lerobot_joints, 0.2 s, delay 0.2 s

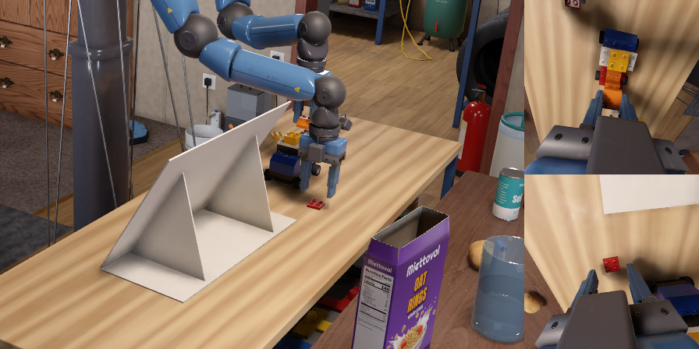R joints -9 29 54 0 -83 97, 589 -132 905, 0 0 -100, -100 -4 0, 53. L joints -26 14 94 0 -107 -64, 472 27 997, 0 0 -100, -100 0 0, 31. Torso joints 843. Base. Camera 1268 -1771 1687, -41 82 -39, 88 47 7
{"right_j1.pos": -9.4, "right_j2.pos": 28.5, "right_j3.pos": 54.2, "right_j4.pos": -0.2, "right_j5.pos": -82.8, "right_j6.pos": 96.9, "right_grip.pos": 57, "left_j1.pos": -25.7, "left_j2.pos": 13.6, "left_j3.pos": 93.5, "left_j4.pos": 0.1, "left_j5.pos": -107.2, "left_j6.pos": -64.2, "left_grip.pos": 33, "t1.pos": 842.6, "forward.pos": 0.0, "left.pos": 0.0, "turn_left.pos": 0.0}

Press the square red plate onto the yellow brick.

{"right_j1.pos": -9.2, "right_j2.pos": 30.3, "right_j3.pos": 46.6, "right_j4.pos": -0.2, "right_j5.pos": -77.0, "right_j6.pos": 96.8, "right_grip.pos": 14, "left_j1.pos": -25.6, "left_j2.pos": 13.1, "left_j3.pos": 91.5, "left_j4.pos": 0.1, "left_j5.pos": -104.8, "left_j6.pos": -64.3, "left_grip.pos": 0, "t1.pos": 842.6, "forward.pos": 0.0, "left.pos": -0.1, "turn_left.pos": 0.0}
